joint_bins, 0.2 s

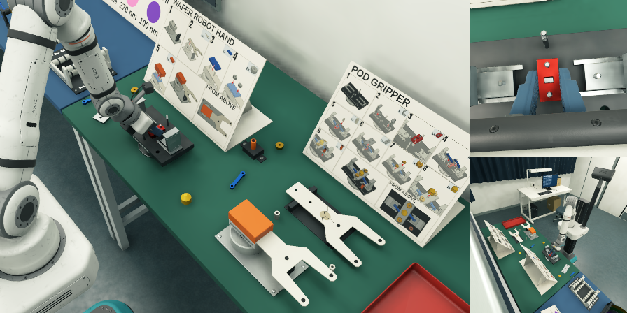R joints -29 40 129 41 -23 167, 520 192 64, 53 0 -85, 0 -100 0, 23. Torso joints 605. Base. Camera 24 -737 1142, 42 49 -76, 75 -66 0

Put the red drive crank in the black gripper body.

128 128 128 128 128 128 90 128 128 128 128
